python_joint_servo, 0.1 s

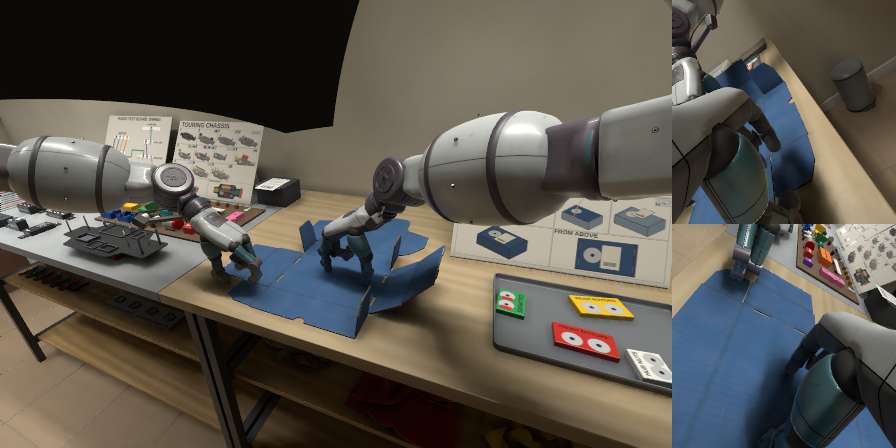R joints 86 38 -100 91 97 -37 -33, 664 -31 873, 0 0 -100, 22 98 0, 54, tips 21 7 154, 21 108 155, 8 54 91. L joints 68 58 -82 101 118 -46 -74, 556 174 869, 0 -21 -98, 1 98 -21, 34, tips 23 -21 138, 24 -95 139, 9 -54 92. Torso joints 548. Base. Camera 116 -264 1279, 82 38 -43, 40 -92 -4
right.servo_j([1.501, 0.659, -1.749, 1.591, 1.693, -0.649, -0.576])
right.gripper.move(0.054)
right.move_thumb(0.021, 0.007, 0.154)
right.move_index(0.021, 0.108, 0.155)
right.move_middle(0.008, 0.054, 0.091)
left.servo_j([1.183, 1.020, -1.439, 1.755, 2.051, -0.796, -1.283])
left.gripper.move(0.034)
left.move_thumb(0.023, -0.021, 0.138)
left.move_index(0.024, -0.095, 0.139)
left.move_middle(0.009, -0.054, 0.092)
torso.move(0.548)
base.move(0.000, 0.000, 0.000)

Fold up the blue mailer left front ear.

right.servo_j([1.482, 0.659, -1.746, 1.578, 1.700, -0.634, -0.600])
right.gripper.move(0.057)
right.move_thumb(0.022, 0.005, 0.154)
right.move_index(0.021, 0.111, 0.155)
right.move_middle(0.008, 0.054, 0.090)
left.servo_j([1.172, 1.009, -1.435, 1.737, 2.048, -0.792, -1.296])
left.move_thumb(0.023, -0.021, 0.137)
left.move_index(0.023, -0.095, 0.140)
left.move_middle(0.009, -0.054, 0.093)
torso.move(0.546)
